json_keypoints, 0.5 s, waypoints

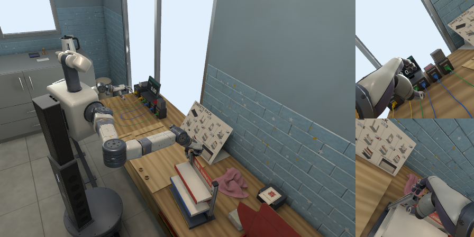R 351 -645 270, 5 -2 -100, 94 -35 5, 45, tips 16 15 124, 24 75 125, 5 74 125, -10 42 60, -22 40 54. L 588 240 191, 53 -31 -79, -73 32 -61, 70, tips 15 -5 125, 24 -89 126, 7 -89 125, -10 -40 66, -22 -39 60. Base. Camera -458 -1179 1176, 64 52 -57, 67 -74 6
{"right": {"points": [344.9, -642.0, 390.1, 320.5, -633.4, 268.6, 381.0, -655.7, 272.0], "thumb": [15.8, 15.1, 124.0], "index": [23.6, 75.1, 125.5], "middle": [5.4, 74.2, 124.9], "ring": [-10.0, 41.8, 59.6], "little": [-21.8, 39.7, 54.4]}, "left": {"points": [525.1, 277.4, 286.3, 555.6, 254.3, 164.0, 620.9, 225.9, 218.6], "thumb": [15.3, -4.5, 125.0], "index": [23.7, -89.1, 125.7], "middle": [6.6, -89.3, 125.4], "ring": [-9.7, -40.1, 65.9], "little": [-21.5, -39.4, 59.6]}, "base": [0.0, 0.0, 0.000]}

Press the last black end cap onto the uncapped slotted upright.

{"right": {"points": [344.8, -641.7, 389.8, 320.7, -632.9, 268.2, 381.1, -655.4, 271.7], "thumb": [14.8, 17.1, 124.0], "index": [23.8, 77.0, 125.6], "middle": [6.2, 76.2, 125.1], "ring": [-9.9, 40.0, 68.2], "little": [-21.2, 38.6, 58.8]}, "left": {"points": [525.1, 277.4, 286.1, 555.7, 254.3, 163.8, 620.8, 225.9, 218.3], "thumb": [15.2, -4.1, 124.5], "index": [23.6, -88.9, 125.6], "middle": [6.6, -89.0, 125.4], "ring": [-9.7, -40.1, 66.2], "little": [-21.3, -38.9, 59.6]}, "base": [0.0, 0.1, 0.000]}
